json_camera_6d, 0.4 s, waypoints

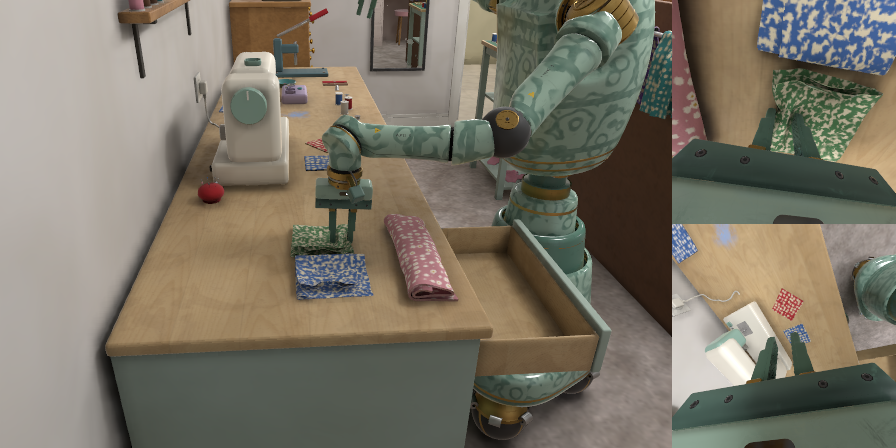R 81 -598 1552, -26 86 44, 95 31 -4, 20. L 11 25 1138, -4 89 46, -100 -3 -3, 24. Base. Camera 686, 0 -89 -46
{"right": {"position": [0.081, -0.598, 1.552], "rotation": [0.167, -0.407, 0.898, 0.950, 0.309, -0.037], "gripper": 0.020}, "left": {"position": [0.011, 0.025, 1.138], "rotation": [0.016, 0.459, -0.888, -0.999, -0.027, -0.032], "gripper": 0.024}, "base": [0.000, 0.000, 0.000]}

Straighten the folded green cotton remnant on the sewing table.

{"right": {"position": [0.080, -0.598, 1.551], "rotation": [0.167, -0.408, 0.898, 0.951, 0.308, -0.037], "gripper": 0.020}, "left": {"position": [0.009, 0.027, 1.138], "rotation": [0.016, 0.460, -0.888, -0.999, -0.027, -0.032], "gripper": 0.016}, "base": [0.000, 0.000, 0.000]}
